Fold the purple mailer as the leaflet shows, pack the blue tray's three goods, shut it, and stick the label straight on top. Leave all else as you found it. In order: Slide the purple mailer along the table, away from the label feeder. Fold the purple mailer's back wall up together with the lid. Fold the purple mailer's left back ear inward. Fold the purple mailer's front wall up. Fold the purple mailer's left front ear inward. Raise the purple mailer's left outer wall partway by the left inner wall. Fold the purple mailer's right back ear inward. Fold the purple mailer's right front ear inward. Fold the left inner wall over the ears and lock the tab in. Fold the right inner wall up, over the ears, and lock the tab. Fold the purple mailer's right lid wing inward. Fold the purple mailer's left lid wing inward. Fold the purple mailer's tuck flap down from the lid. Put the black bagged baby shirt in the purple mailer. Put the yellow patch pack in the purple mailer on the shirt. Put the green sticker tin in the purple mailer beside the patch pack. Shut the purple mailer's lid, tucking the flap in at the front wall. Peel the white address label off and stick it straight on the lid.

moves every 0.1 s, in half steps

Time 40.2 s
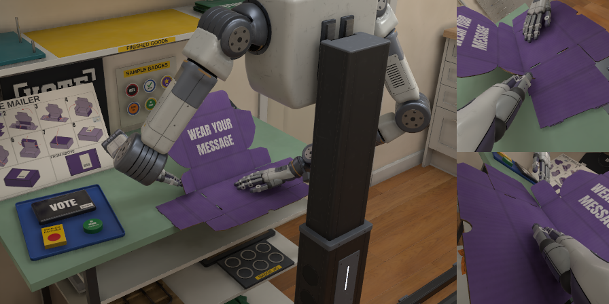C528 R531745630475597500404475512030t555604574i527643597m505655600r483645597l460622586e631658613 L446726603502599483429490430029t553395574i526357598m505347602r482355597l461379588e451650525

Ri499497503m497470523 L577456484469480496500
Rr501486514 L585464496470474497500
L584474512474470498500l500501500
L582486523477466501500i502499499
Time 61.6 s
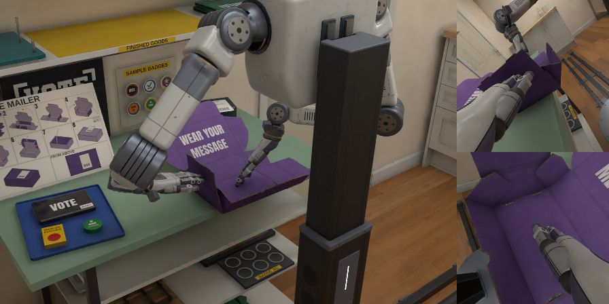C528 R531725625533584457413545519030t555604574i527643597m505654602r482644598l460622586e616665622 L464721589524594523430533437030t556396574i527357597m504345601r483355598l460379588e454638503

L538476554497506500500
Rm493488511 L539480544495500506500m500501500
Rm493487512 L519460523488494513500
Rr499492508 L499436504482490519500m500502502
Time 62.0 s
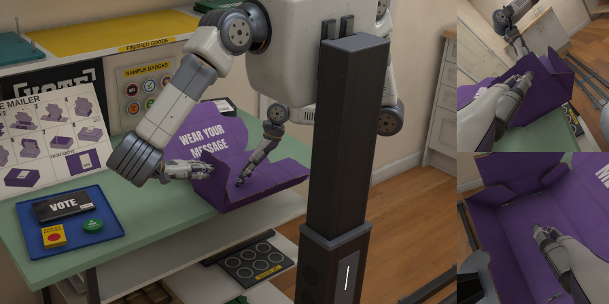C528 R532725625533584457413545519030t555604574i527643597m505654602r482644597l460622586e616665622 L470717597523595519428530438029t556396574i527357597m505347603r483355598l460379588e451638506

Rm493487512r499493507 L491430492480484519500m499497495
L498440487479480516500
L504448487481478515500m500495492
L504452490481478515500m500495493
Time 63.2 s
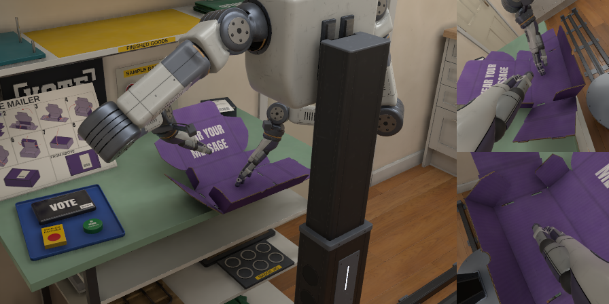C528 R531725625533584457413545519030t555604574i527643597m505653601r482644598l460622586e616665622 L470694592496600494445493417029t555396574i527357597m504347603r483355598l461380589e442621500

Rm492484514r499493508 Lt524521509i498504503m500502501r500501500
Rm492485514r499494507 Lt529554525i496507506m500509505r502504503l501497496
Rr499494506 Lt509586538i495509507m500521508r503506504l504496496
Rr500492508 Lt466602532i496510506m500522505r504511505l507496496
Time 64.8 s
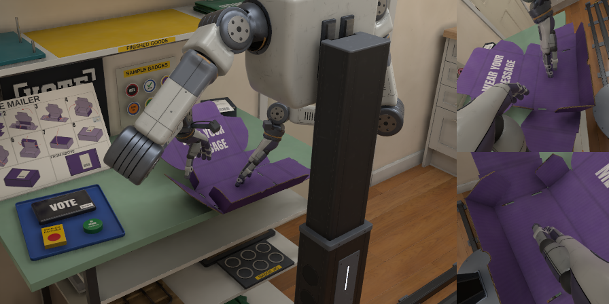C528 R532725625533584456413545519030t555604574i527643597m505654602r482644598l460622586e616665622 L478696596498600492466491406096t515524617i521382617m504382619r488382615l472385594e456636500

L558520529497458500500t500508494i500502501r500502501
L561534526496460502500t500502498
Rm491485513 L567550521494460500500t500499500
Rr499494507 L573568515493462502500t500498501
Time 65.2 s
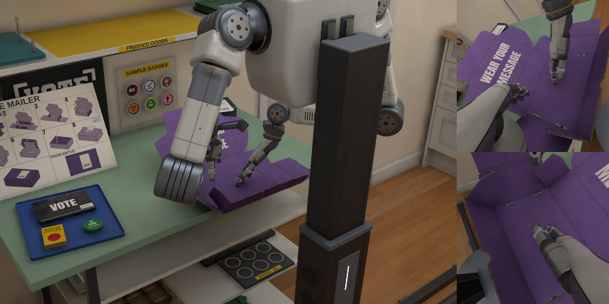C528 R532725625533584456413545519030t555604574i527643597m505654602r482644598l460622586e616665622 L492702602502599488498488401096t515524616i521385619m504385620r488384616l472388596e479651502

L573580512494464503500t500497501
Rm491484513r499495506 L558586510494472503500t500490504i500505502m500503501
Rr499496505 L540584510496480502500t500499500i500500501m500500501
L516578509496490502500t500498501i500501500
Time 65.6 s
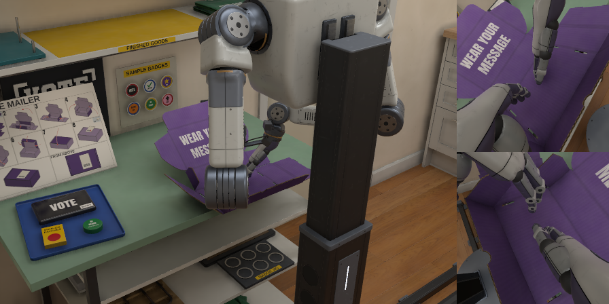C528 R532725625533584457413545519030t555604574i527643597m504654601r482644598l460622586e616665622 L505719604503599484519484403096t515518619i521387620m504386621r488384616l472388596e502656506

Rm492483515r499496504 L498562514492498500500t500503499i500498499m500498500l500500501
Rm492485514r499497503 L483538525484500499500t501502499
L480520528483500498500t502501500
Rm492483515 L487520520490500499500t499499500
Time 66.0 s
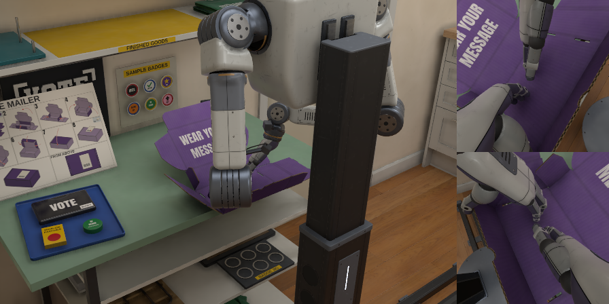C528 R532725625533584457413545519030t555604574i527643597m504654601r482645598l460622586e616665622 L503727607504597476520475405096t517523617i521386619m504385621r488384616l472388596e502661515

R507514498m492483515 L493528510t500498501
R493496505r500496504 L496522504t497498501
R485478508r500497503 L497520497497502500500
R490462507m494485513 Lt497498501m500495500
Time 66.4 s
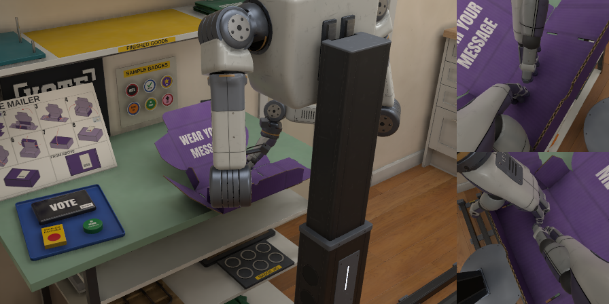C528 R531723626536582456414547518027t555604574i527643597m501649606r482642601l460622586e612666623 L503729609503597477520476405096t516522618i521386619m504389620r488384616l472388597e502661516

R505450513498496490500m496490508r500503497 Lm500494500
R528440529504486501500m504506496 Lt498498500m500492500
R549440545512474508500m507512491r500503497 Lm500491500
R559448554513470512500m507512490 Lm500490499
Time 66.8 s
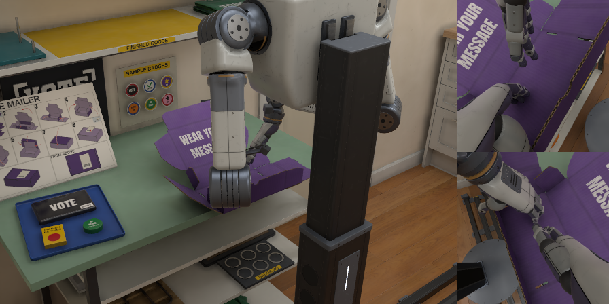C528 R536711631540583462413548512025t555604574i527643597m500644612r482644598l460622586e617664629 L503729609503597477520477405096t515520618i521386619m504389620r488384616l472388597e502661516

R559462557513470515500m504508493 Lm500490499
R558480561512470516500m502505494 Lm500489499
R556496563512470516500e571454535 Lm500488499
R557506566511470518500e568450532 Lm500487498
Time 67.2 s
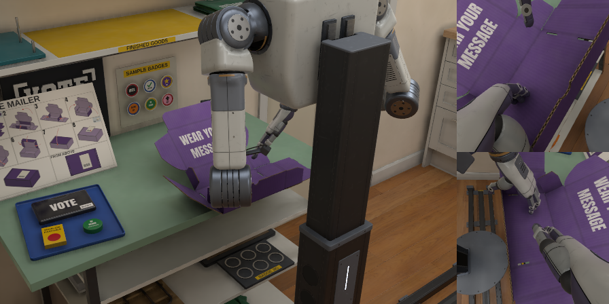C528 R546706641537590476407538499029t555604574i527643597m504652604r482645597l460622586e631656638 L503729609503597478520477405096t514520618i521386619m504389620r488384616l472388597e502661516

R555512567508470518500e565446533 Lt500501500m500486498
R553516570508470518500m500501499 Lm500485498
R551520574509470519500 L497516497
R550530579511472521500 Lm500484497
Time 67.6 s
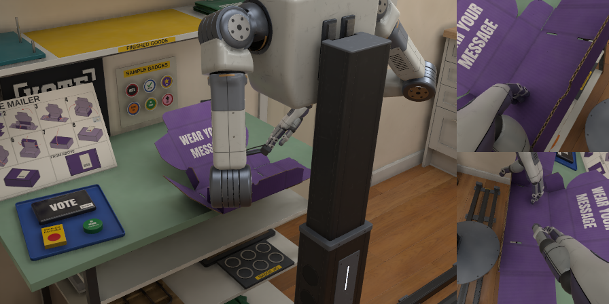C528 R557708655528595489405526481030t555604574i527643597m505653602r482645597l460622586e643644644 L503729609503597478520478405096t515521618i521386619m504388621r488384616l472388597e503661515

R545538584509472519500 Lt500499500
R538548586507474520500 Lm499483496
R532554589507476520500e497494519
R531558588507478520500e485510513
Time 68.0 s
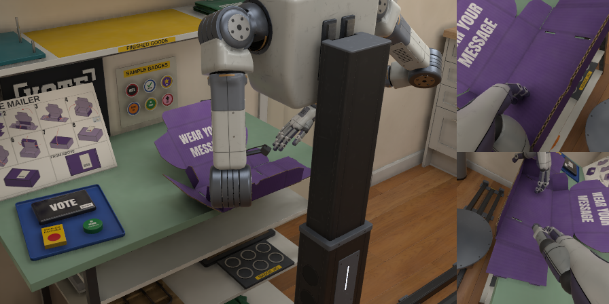C528 R566718674514599500408513462030t555604574i527643597m505654602r482645598l460622586e647638650 L503729609502598478520478405096t515520618i521386619m504381619r488384616l472388597e503661515

R523550575505482515500 Lm500491498
R512530543503490508500 Lt500501500m500493499
R502510515 Lm500494499
Lm500495500
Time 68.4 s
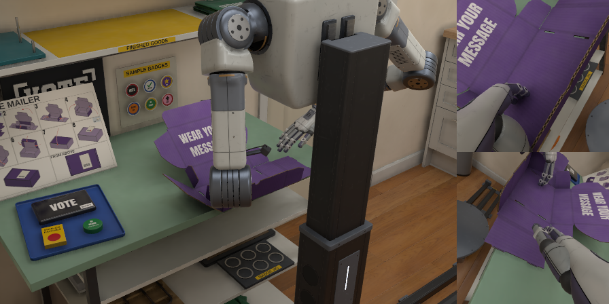C528 R569724684506600503411507455030t555604574i527643597m505654602r482645598l460622586e644640652 L503729609502598478520478404096t515521618i521386619m504379619r488384616l472388597e503661515

R499500501500500500500 Lt501500500m500496500
Lm500497500
R496502504 Lt502500500m500498501
R479510532499498501500 Lt503500500m501499501
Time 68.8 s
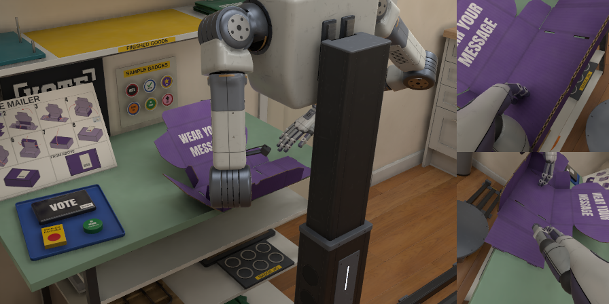C528 R569724684506600503411507455030t555604574i527643597m505654602r482645598l460622586e644640652 L503729609502598478520478404096t516521618i521386619m504380619r488384616l472388597e502661515

R455520567497496506500 Lt503500500m501500501
R434528586495494509500 Lt501500500m501501501
R427534582495496509500 Lm500502502
R427544541 Lm500503502
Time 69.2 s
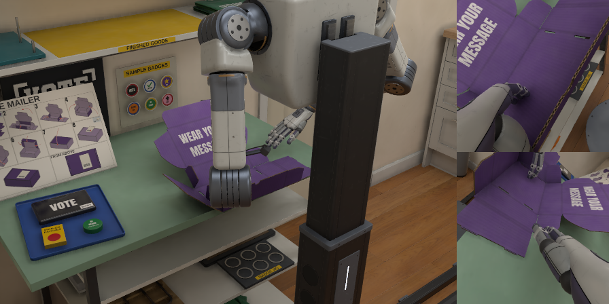C528 R558729698501600500412501453030t555604574i527643597m505654602r482645598l460622586e628648659 L502729609502598478520478404096t519522618i521386619m504381619r488384616l472388597e502661515

R430554493499498501500
R456532459497496494500 Lm500503503
R484492453494496486500 Lm501503503
R505460442492496476500i504504496 Lt500499501m503501502
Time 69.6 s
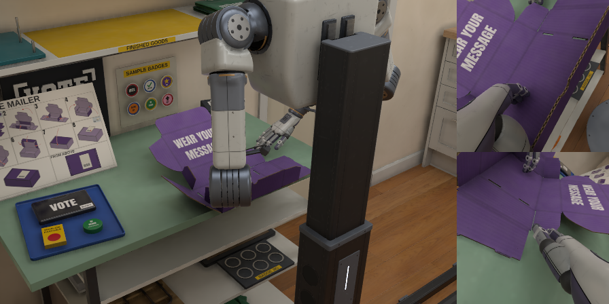C528 R550734696504600498412502452027t555604574i522639601m500651604r482645598l460622586e620652660 L502729609502598478521478405096t518522618i521386619m501386621r487384616l472388597e502661515

R510444436490498472500i505506494m504502498
R504438428487504469500i505506493m505503497 Lt501499501
R498440428487514469500i502502497m505503496 Lt500499500m505498501
R487452426487522469500i500500501 Lt500499500m506498501
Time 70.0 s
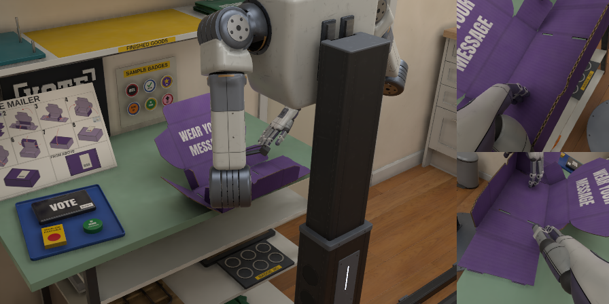C528 R552724684520597491412514454030t555604574i528644595m504653603r482645598l460622586e626649661 L502729609502598478521478405096t519522618i521386619m501386620r487384616l472388597e503661515

R474464425489526474500i499499502m503502497
R463478428493530478500m503503497 Lm507498501
R452490431496534480500i496499502m505503497
R445506439499536483500i495498502m507506494 Lt499500500m508498501
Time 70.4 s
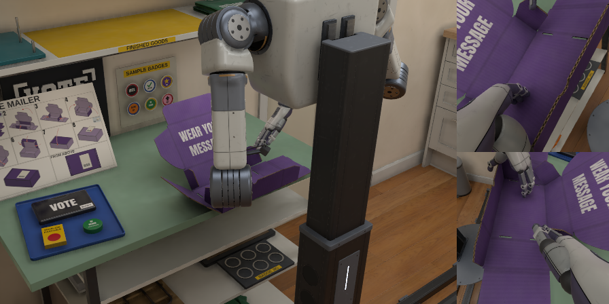C528 R547716669533592480408527471027t555604574i533645595m501647608r482645598l460622586e625651658 L502729609502598478521478405096t519521618i521386619m501386620r487384616l472388597e503661516

R443520447499536483500m507509490 Lm508498501
R446530458501536482500i492498503m507508491 Lm509498501
R453528465501534484500i498501498m503505493
R487512491500514494500i500503496m502504495
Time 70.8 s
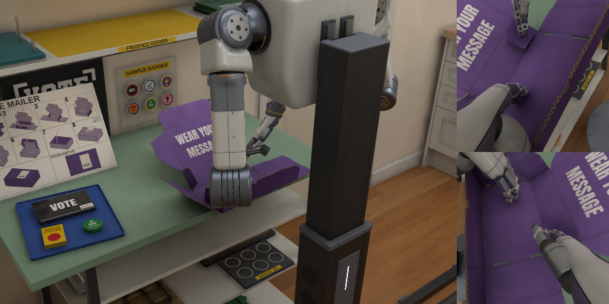C528 R535720657537588470408539498030t555604574i525641600m508656599r482645598l460622586e617658651 L502729609502598478522478405096t518521618i521386619m505384620r488384616l472388597e503661515

R525490517499488504500m497499501r501499501
R548474533500470511500m497499502r500500499 Lm504500502
R555466532499466513500m496498503r500500499
R552454502499476510500m497497504e556466508 Lm503501502
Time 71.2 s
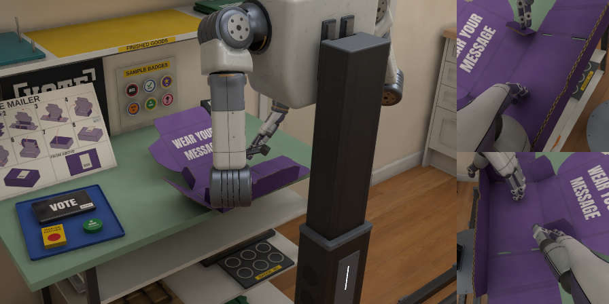C528 R542716661536590475407533484030t555604574i526641600m506656599r482645598l460622586e623653655 L502729609502598478521478405096t518521618i521386619m508383620r488384616l472388597e503661516

R552442469500488506500m498497503 Lm502502502
R563452449506494505500
R580472454516494509500 Lm501502502
R592492465525494515500
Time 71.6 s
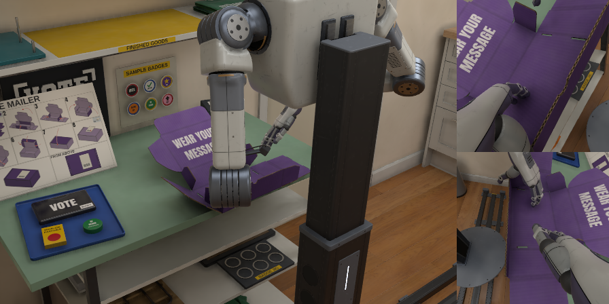C528 R553707655534592480407530479028t555604574i526641600m504653602r482645597l460622586e640644652 L502729609502598479521479405096t518521618i521386619m508382620r488384616l472388597e503661516

R594504472528492517500 Lm500503503
R592512471525492515500 Lm499504503
R592516462523494510500e576404464
R584518447516500504500e560424452 Lm499504502
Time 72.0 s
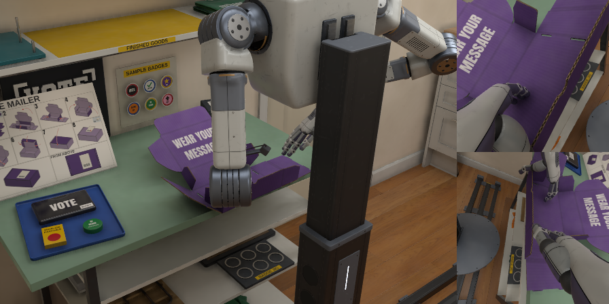C528 R574709648523597501405523479028t555604574i526641600m504653602r482645597l460622586e659624646 L502729609502598479520479404096t518521618i521386619m506383620r488384616l472388597e502661516

R576520434507504498500e543446444 Lt501500500m498505502
R550516451
R523508478
R501502499501500499500 Lm498506503
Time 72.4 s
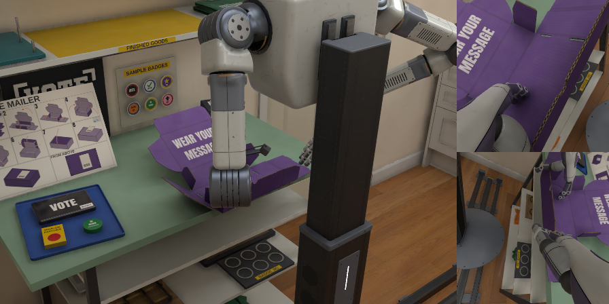C528 R585711639523597504404523482028t555604574i526641600m504653602r482645597l460622586e665616638 L503729609503598478520478404096t518521618i521386619m505383619r488384616l472388597e502661516

hold
Lm498506503
Lm498506503
R497516497499504501500
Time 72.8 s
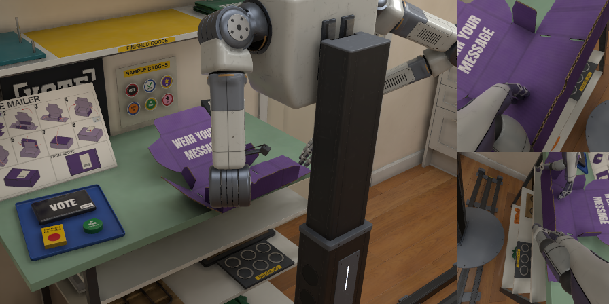C528 R585711639524597505405524482028t555604574i526641600m504653602r482645597l460622586e665616637 L503729610503598478520478404096t518521618i521386619m505383619r488384616l472388597e502661516

R492554488497510503500 Lm498507503
R483572489497512503500 Lm498507504
R470550518494504497500 Lm498507504
R457518550493494493500 Lm498508504
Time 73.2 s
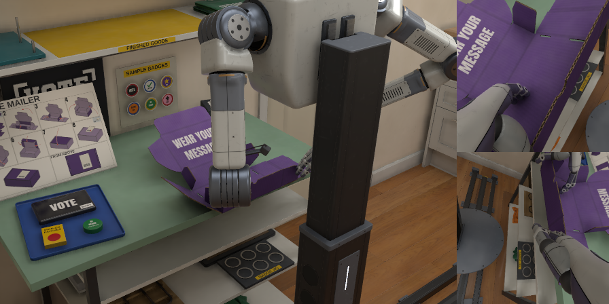C528 R582722638523597501404523487028t555604574i526641600m504653602r482645597l460622586e661626633 L503729609503598479519479404096t518521618i521386619m504383620r488384616l472388597e502661516

R446496567490486488500r500499501
R438488565489480485500 Lt499500500
R433482555489474482500r499501500 Lt498500500m498509503
R430482541491472481500m501499501 Lm498508503
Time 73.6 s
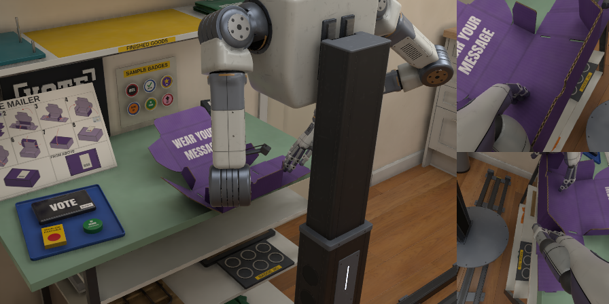C528 R571720651533594499409531472028t555604574i526641600m505652603r483644598l460622586e650636647 L503729610502598479519479404096t518521618i521386619m504385620r488384616l472388597e502661516

R429484527496470480500 Lt497500500
R430486514501468482500r500500499
R434488501508468483500m499501499r500499500 Lt498500500
R439490490514470485500 Lt498500500
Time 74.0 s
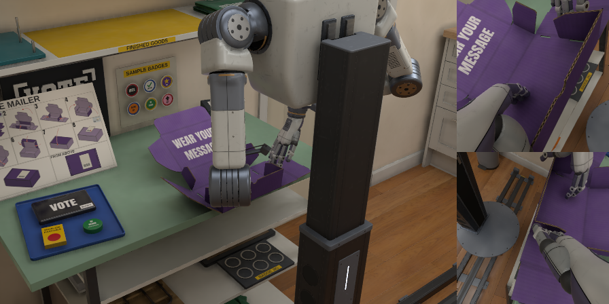C528 R558717655545589507422543454027t555604574i526640601m505651603r482645598l460622586e632648655 L503729610502598479519479404096t515521618i521386619m504385620r488384616l472388597e502661516

R445492477516470488500i501503496m499502498
R452492467517470491500i501503495r500501500 Lt499499500
R461494459518472492500i502504495 Lt499499500
R478498471513482495500i502504494
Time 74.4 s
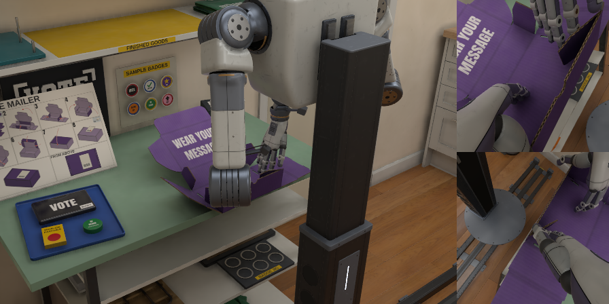C528 R549716651548584525435553445028t555604574i526640601m504653602r482645597l460622586e619655655 L503729610503598479519479404096t515521618i521386619m504384620r488384616l472388597e502661516

R507502504499504501500i502504493r500500499e511498494 Lt500499500
R530496536486520506500i502503494r500501498e545478504
R536478541483526509500i501503494 Lt501500500
R524456530483522509500i501503494r500501498
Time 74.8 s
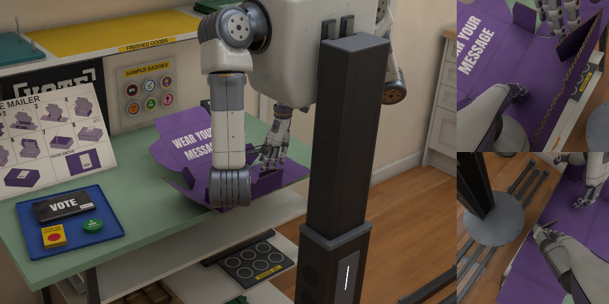C528 R551715652548585521432551447029t555604574i527642599m504653602r483644599l460622586e625653655 L503729610503598479519479404096t515520618i521386619m504384620r488384616l472388597e502661516

R506436508486516509500i501503493r500502497 Lt501501500
R494438497486512512500i500501498 Lt501501500m499508503
R490468499481512518500r500503497 Lt502501500
R492498506475516521500
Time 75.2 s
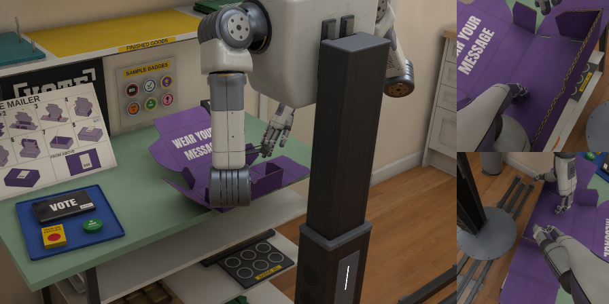C528 R553704654541591507423539450030t555604574i527644595m504653602r483643600l460622586e631648657 L503729610503598479519479404096t517522618i521386619m504384620r488384616l472388597e502661516

R492514509474518522500r499503497
R489516506476518524500r499502497
R487516505476516524500i500500501
R485516502476516524500 Lt500499501
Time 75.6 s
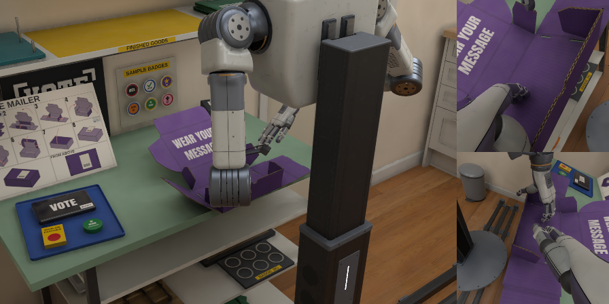C528 R550706654524596484411515456030t555604574i527644596m504653602r482645598l460622586e636646654 L503729610503598479519479404096t518522618i521386619m504385620r488384616l472388597e502661516

R485516502476516524500r500501498 Lm499509503
R484516499474518525500r500501498
R483514498474518525500r500501498
R481514497476518524500
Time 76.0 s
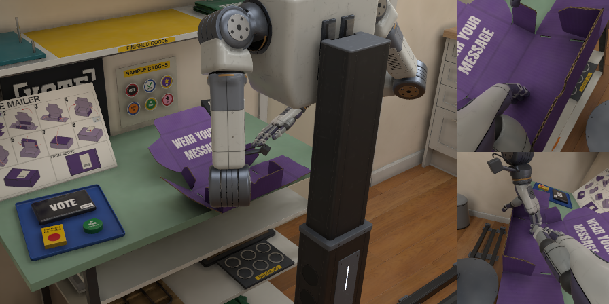C528 R546709653504594465406491467030t555604574i527644597m504653602r482643600l460622586e637647649 L503729610503598479519478404096t518522618i521386619m504385620r488384616l472388597e502661516

R477514495476516524500 Lt500498500
R476514494476516524500
R474512493476516524500 Lt500498500
R474510493476516524500
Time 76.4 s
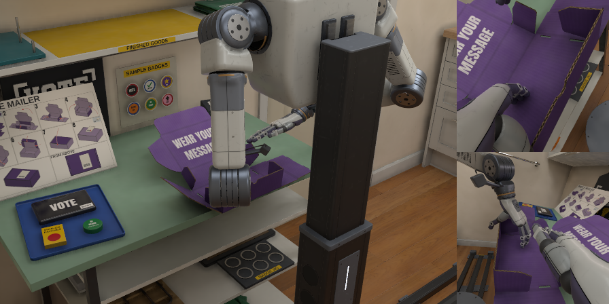C528 R541711651484585450406471481030t555604574i527644597m504653602r482642601l460622586e635652643 L503729610503598479519478404096t518521618i521386619m504384620r488384616l472388597e502661516

R473510491476516524500 Lt500499500
R470508491476518524500 Lt501500500
R467506489476518524500
R471504490478514521500 Lt501501500
